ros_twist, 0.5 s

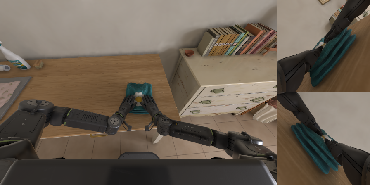R 422 -56 798, 39 14 -91, 86 30 42, 25, tips 47 87 62, 22 120 80, 4 130 85, -15 122 81, -33 103 72. L 424 57 797, 40 -15 -91, -85 32 -43, 25, tips 47 -87 62, 22 -121 81, 4 -129 85, -15 -122 82, -33 -103 72. Base. Head 0 54. Camera 125 0 1403, 58 0 -81, 0 -100 0

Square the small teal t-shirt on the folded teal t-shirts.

right_twist: {linear: {x: -0.001, y: 0.000, z: -0.008}, angular: {x: 0.00, y: 0.00, z: 0.00}}
right_gripper: {position: 0.025}
right_thumb: {thumb_x: 0.000, thumb_y: 0.000, thumb_z: 0.000}
right_index: {index_x: 0.001, index_y: 0.001, index_z: 0.006}
right_middle: {middle_x: -0.001, middle_y: -0.003, middle_z: 0.003}
right_ring: {ring_x: 0.000, ring_y: 0.000, ring_z: 0.000}
right_little: {little_x: 0.000, little_y: 0.000, little_z: 0.000}
left_twist: {linear: {x: -0.001, y: 0.002, z: -0.007}, angular: {x: 0.00, y: 0.00, z: 0.00}}
left_gripper: {position: 0.024}
left_thumb: {thumb_x: 0.000, thumb_y: 0.000, thumb_z: 0.000}
left_index: {index_x: 0.000, index_y: 0.000, index_z: 0.000}
left_middle: {middle_x: 0.000, middle_y: 0.000, middle_z: 0.000}
left_ring: {ring_x: 0.000, ring_y: 0.000, ring_z: 0.000}
left_little: {little_x: 0.000, little_y: 0.000, little_z: 0.000}
cmd_vel: {linear: {x: 0.000, y: 0.000}, angular: {z: 0.000}}
head: {pan: 0.00, tilt: 0.00}
